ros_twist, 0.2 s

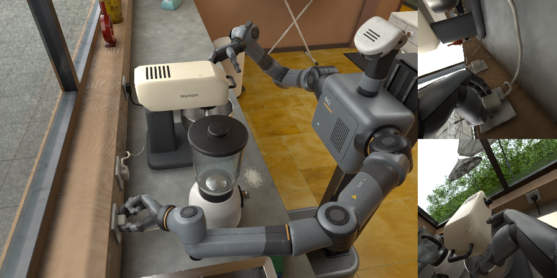R 465 -263 290, 19 90 -39, 97 -23 -7, 96, tips 17 -13 122, 29 106 123, 6 107 125, -18 107 121. L 838 210 108, 92 4 -39, -4 100 1, 29, tips 10 -24 123, 26 -70 124, 6 -70 124, -14 -43 56. Camera 694 694 829, -14 -73 -67, -98 18 1

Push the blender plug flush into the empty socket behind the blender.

right_twist: {linear: {x: 0.004, y: 0.003, z: 0.001}, angular: {x: 0.00, y: 0.00, z: 0.01}}
right_gripper: {position: 0.096}
right_thumb: {thumb_x: 0.000, thumb_y: 0.000, thumb_z: 0.000}
right_index: {index_x: 0.000, index_y: 0.000, index_z: 0.000}
right_middle: {middle_x: 0.000, middle_y: 0.000, middle_z: 0.000}
right_ring: {ring_x: 0.000, ring_y: 0.000, ring_z: 0.000}
left_twist: {linear: {x: -0.002, y: 0.006, z: 0.000}, angular: {x: 0.00, y: 0.00, z: 0.01}}
left_gripper: {position: 0.014}
left_thumb: {thumb_x: -0.015, thumb_y: 0.051, thumb_z: 0.047}
left_index: {index_x: 0.002, index_y: -0.028, index_z: 0.012}
left_middle: {middle_x: 0.000, middle_y: -0.027, middle_z: 0.016}
left_ring: {ring_x: 0.000, ring_y: 0.000, ring_z: 0.000}
